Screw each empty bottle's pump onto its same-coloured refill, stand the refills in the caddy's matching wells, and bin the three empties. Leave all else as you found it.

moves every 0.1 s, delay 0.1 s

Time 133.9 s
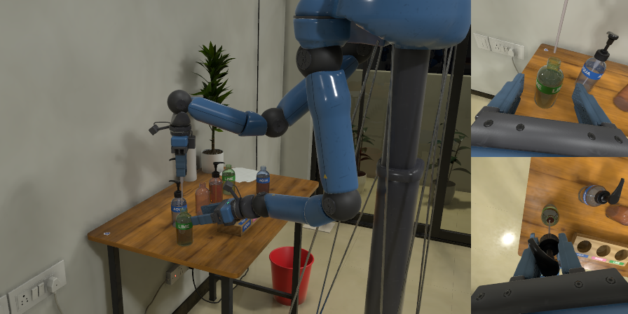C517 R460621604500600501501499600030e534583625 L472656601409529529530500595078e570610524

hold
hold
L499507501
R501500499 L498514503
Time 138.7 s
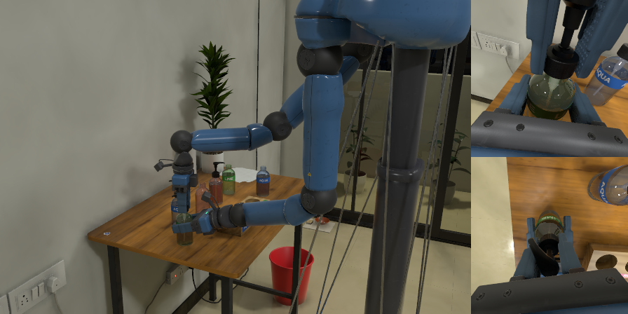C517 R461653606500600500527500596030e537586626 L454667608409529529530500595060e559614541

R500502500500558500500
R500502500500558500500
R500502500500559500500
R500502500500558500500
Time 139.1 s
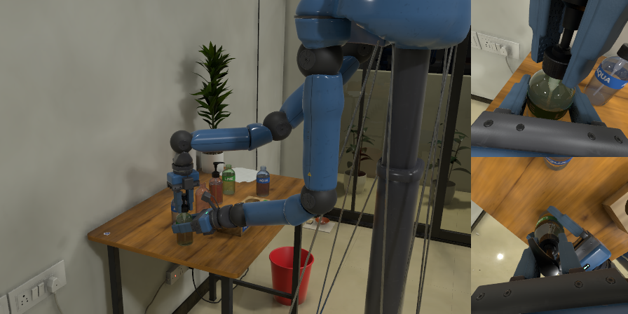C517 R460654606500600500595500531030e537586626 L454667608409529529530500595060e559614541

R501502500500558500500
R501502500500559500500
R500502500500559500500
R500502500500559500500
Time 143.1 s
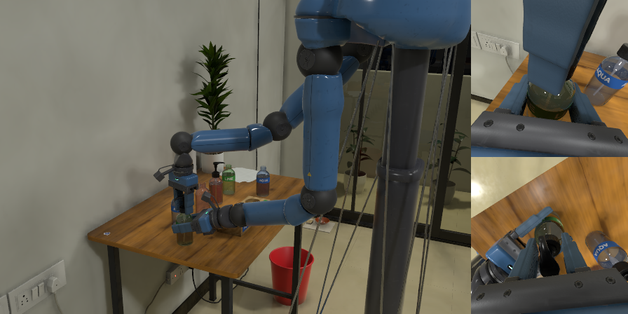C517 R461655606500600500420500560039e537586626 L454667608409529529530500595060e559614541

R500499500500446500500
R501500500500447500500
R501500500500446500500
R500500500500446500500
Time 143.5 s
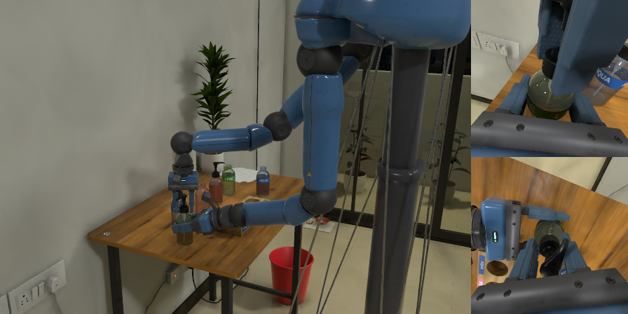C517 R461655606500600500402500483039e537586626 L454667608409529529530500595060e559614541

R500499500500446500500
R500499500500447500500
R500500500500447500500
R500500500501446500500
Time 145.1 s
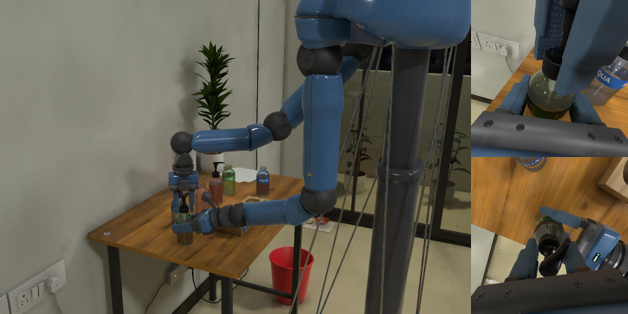C517 R461654606500600500597500526039e537586626 L454667608409529529530500595060e559614541

hold
hold
R500499500500501500461
hold
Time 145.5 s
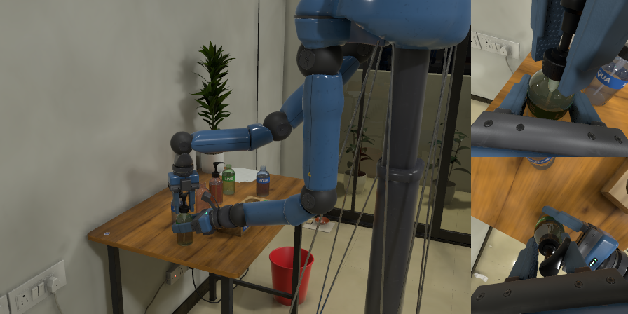C517 R461654606500600500595500531039e537586626 L454667608409529529530500595060e559614541

R500500500500500500500
R500500500
hold
hold
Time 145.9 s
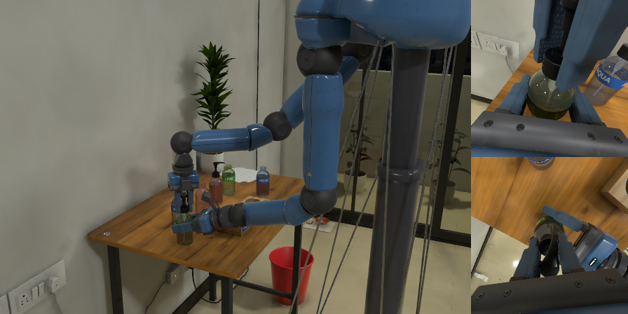C517 R461654606500600500595500531030e537586626 L454667608409529529530500595060e559614541

R500500500500501500500
R500500500500519500500
R500500500500542500500
R500500500500554500500
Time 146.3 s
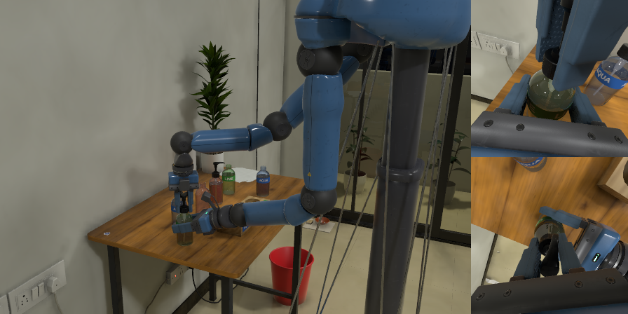C517 R461654606500600500600500500030e537586626 L454667608409529529530500595060e559614541

R500500500500557500500
R500500500500557500500
R501500500500557500500
R501500500500556500500
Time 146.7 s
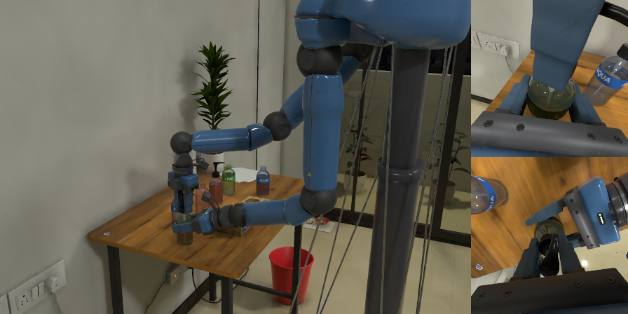C517 R460654606500600500573500432030e537586626 L454667608409529529530500595060e559614541

R501500500500556500500
R501500500500557500500
R501500500499557500500
R500500500499557500500
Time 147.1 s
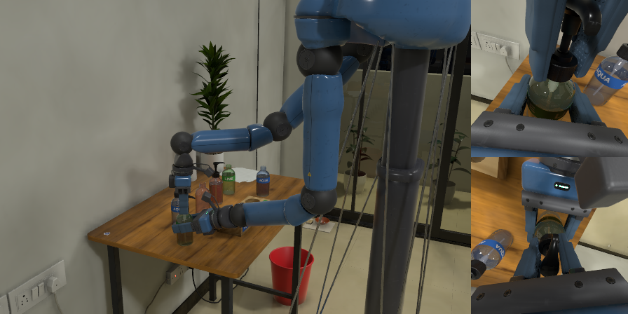C517 R461655606500600500485500401030e538587626 L454667608409529529530500595060e559614541

R500500499500557500500
R500500499500557500500
R500500499499557500500
R500500499499557500500
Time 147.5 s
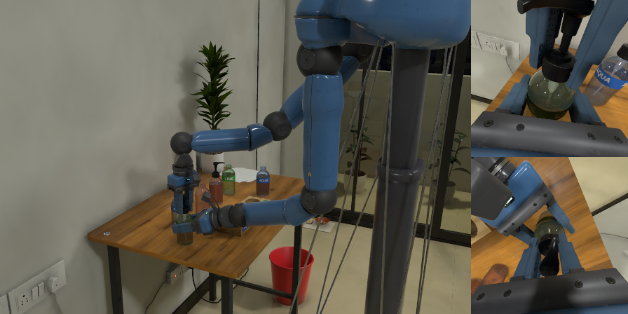C517 R461655606500600500415500448030e537586626 L454667608409529529530500595060e559614541

R500500499500556500500
R500500499500547500500
R500500499500535500500
R500500499500526500500 L500500500499499500500
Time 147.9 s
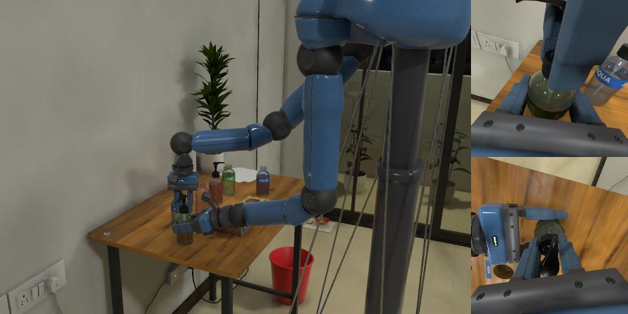C517 R461655606500600500400500509030e537586626 L454667608409529529530499595060e559614541

R500500499499520500500
R500500499499512500500
R500500499500505500500
hold
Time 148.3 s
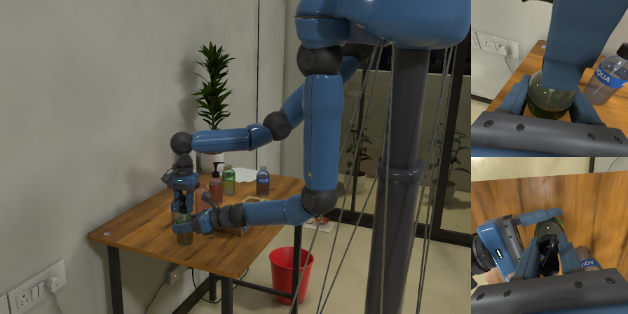C517 R461655606500600500405500532030e537586626 L454668608409529530531500595060e559614541

hold
R500500499500505500500
R500500499500507500500
R500500500500505500500
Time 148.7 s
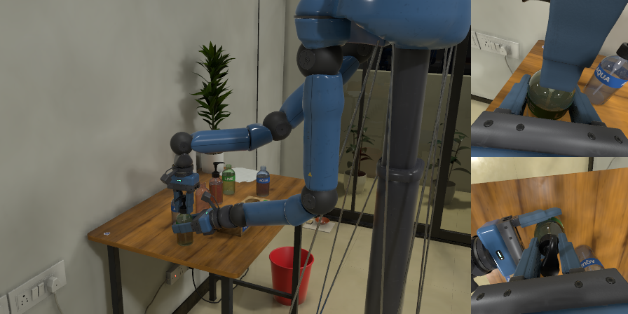C517 R461655606500600500407500536030e537586626 L454668608409529530531500595060e559614541

R500500500
hold
hold
R500500500500505500500
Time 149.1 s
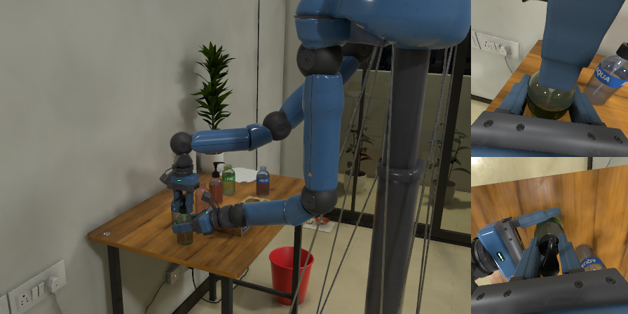C517 R461655606500600500407500537030e537586626 L454667608409529530531500595060e559614541

R500500500500508500500
R500500500500507500500
hold
hold
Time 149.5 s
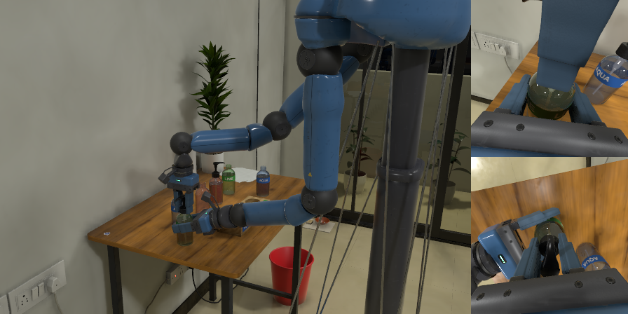C517 R460655606500600500410500543030e537586626 L454667608409529530531500595060e559614541

R500500500500502500526 L499500500500498500518
hold
hold
hold
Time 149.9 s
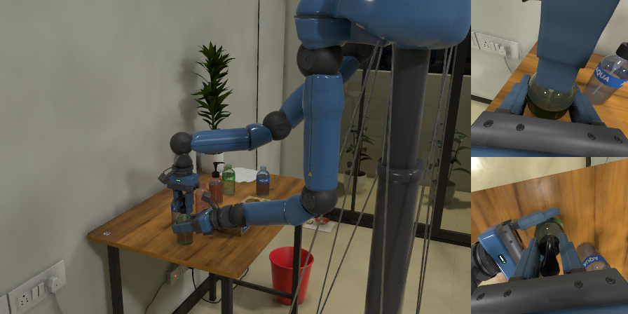C517 R460655606500600500410500543039e537586626 L454667608409529530531500595060e559614541

hold
hold
hold
L501499499
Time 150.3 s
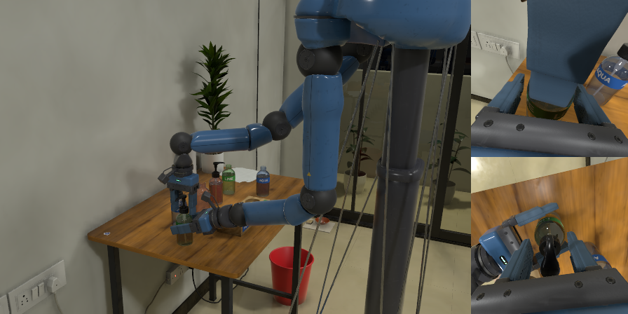C517 R460655606500600500410500544056e537586626 L454668608409529528530500595078e559614541

hold
hold
hold
R501492500 L506498498
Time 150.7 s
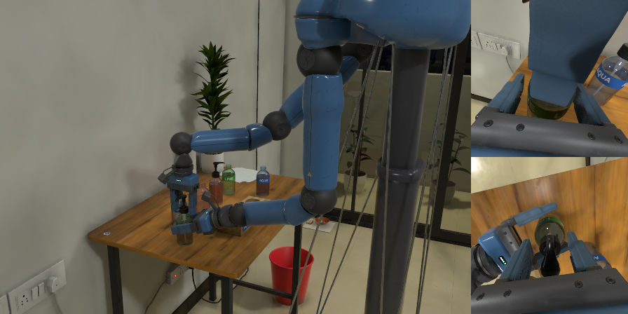C517 R460655606500600500410500544056e537586626 L454667608409529528530500595078e559614541

R501483500 L514495495
R500472500 L525492492
R500464501500501500500 L533490491
R499462505500504500500 L537490496501502499500
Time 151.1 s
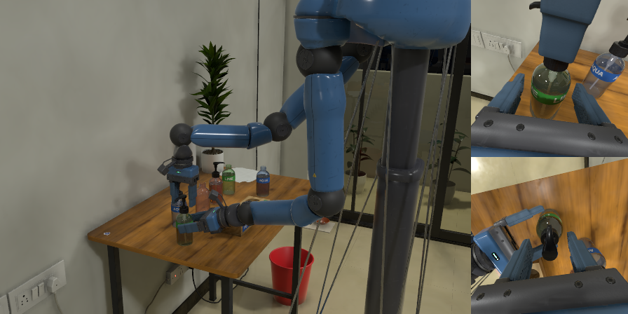C517 R460646606500600500410500544056e538587626 L462665605409530528530500595078e563613536

R498465511500508499500 L536491506502505499500
R494472524500516498500 L531495524502508498500
R490480536500524498500 L523498540503510498500
R487489546501530499500 L507499549502509499500
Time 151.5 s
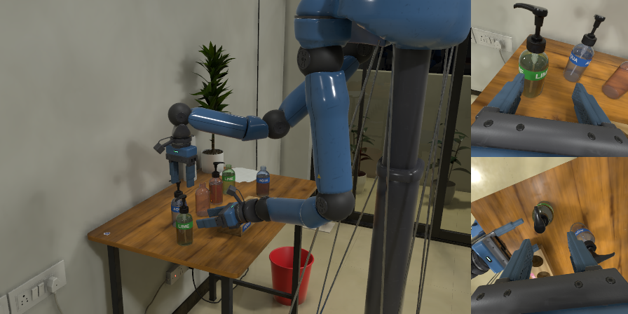C517 R459631613501600500420501561056e536585628 L477662611412531537538497592078e566612527

R485497550501532500500 L491500550501506500500
R487505548500530501500 L476499543499503501500
R491510541500527502500 L467499533497500502500
R495510529501520502500 L469499521497499502500
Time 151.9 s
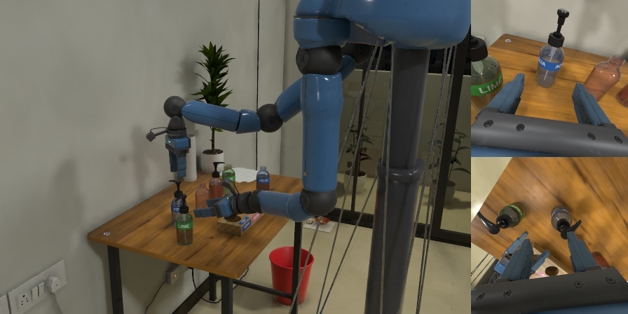C517 R452632636501600500460501592056e531582640 L469662633415530542544498590078e556614543

R498508517501513501500 L478500511498499501500
R499505507500506500500 L489500503499499501500
R500501501
hold
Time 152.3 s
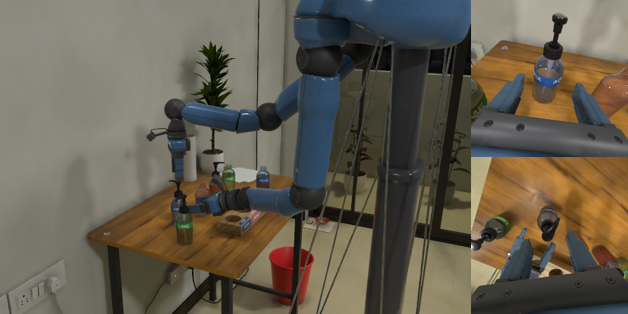C517 R452635641500600500472500596056e531582642 L463662636414529541543500590078e553614549

hold
R500506499 L495502502
R500514498 L488504504
R501525498 L479507509500500499500
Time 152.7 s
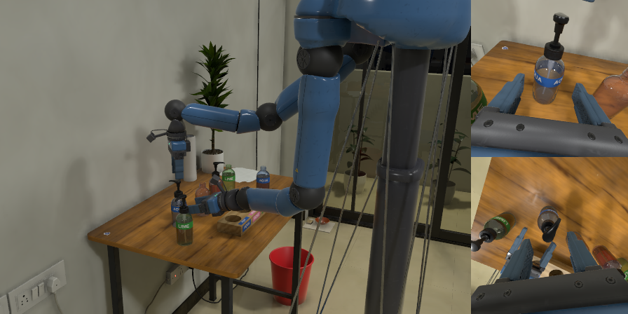C517 R452637640500600500471500596056e531582642 L461662636414529541543500590078e552614549

R500533498 L473509513
R500534499 L472510513
R500529500 L476509511
R500520500 L484505508
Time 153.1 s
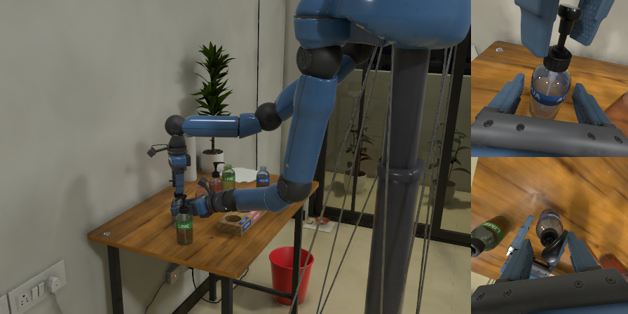C517 R452652640501600500471500596056e531581641 L449667642414530541543500590078e542612561

R500511500 L491502504
R501504499 L497501501
hold
hold
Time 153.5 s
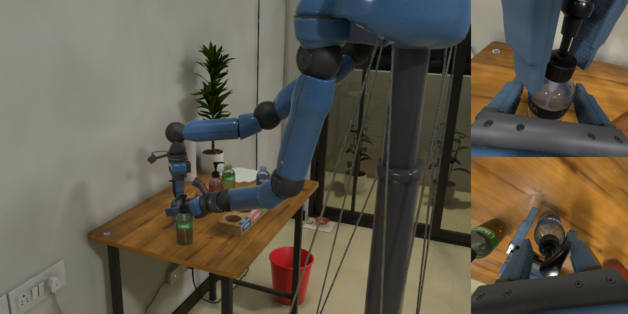C517 R452655640500600500471500596056e530581641 L446667643414530541543500590078e540611564

hold
R500500501500500500460 L500500500500500500460
R500500500500500500460 L500500500500500500460
R500500500500500500460 L500500500500500500460
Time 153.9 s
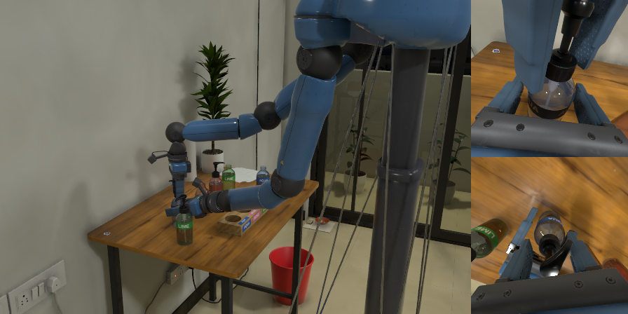C517 R452655640500600500471500596056e530581641 L446668643414530541543500590078e540611564

hold
R501499500500500500460 L501499500500500500460
R501499501501500500469 L500500500500500500490
L500500500500500500490
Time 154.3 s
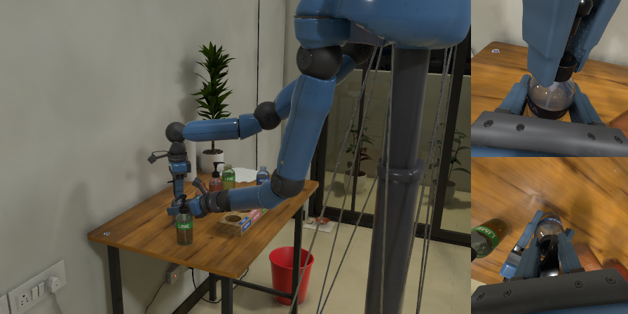C517 R452655640500600500471500596030e530581641 L446667643414530541543500590060e540611564

R500500500500500500500 L500500499500499500490
hold
hold
hold
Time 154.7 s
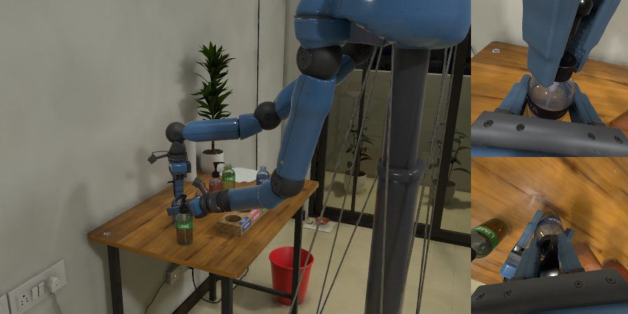C517 R452655640500600500471500596030e530581641 L446668643414530541543500590060e540611564

hold
R500499500500476500500
R500499500500451500500
R500499501501442500500
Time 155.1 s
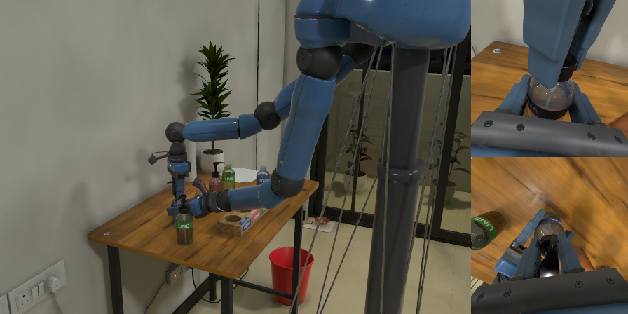C517 R452655640500600500448500586030e530581641 L446667643413530540542500591060e540611564

R500499501501442501500
R500499501501442501500 L501500499500501500500
R500499501501442500500 L501500499
R499499501501442500500
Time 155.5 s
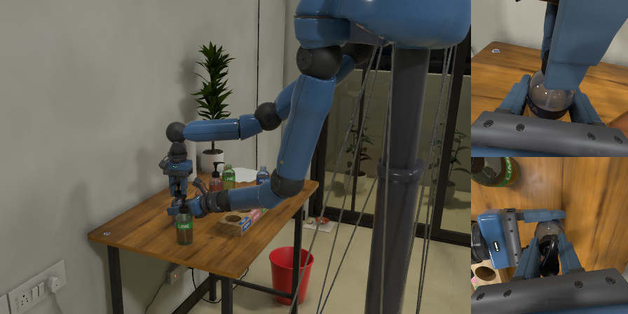C517 R452655640500600500401500515030e531581641 L446667643414530541543500590060e540611564

R499499501501442500500
R499499501500442501500
R499499501500442501500
R499499501500442501500
